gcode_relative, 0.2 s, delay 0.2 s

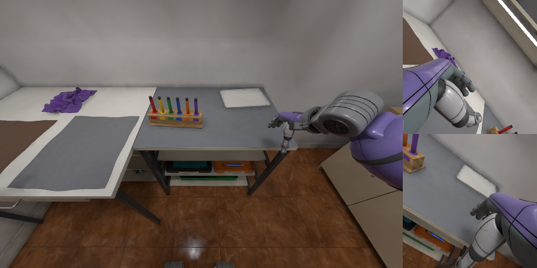R 465 -270 963, 0 0 -100, 100 0 0, 96, tips 15 -12 123, 21 106 124, 4 106 125, -13 107 122. L 319 597 1013, 70 -71 -7, -72 -70 0, 40, tips 14 -19 125, 24 -74 126, 7 -74 125, -10 -40 66. Base. Head 0 49. Camera 158 -1 1328, 66 0 -75, 0 -100 0

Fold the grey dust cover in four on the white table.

T2 G91 G1 X0.0 Y0.0 Z0.0 A0.0 B0.0 C0.0 S39.6
M100 (base) 0.9 26.6 0.0
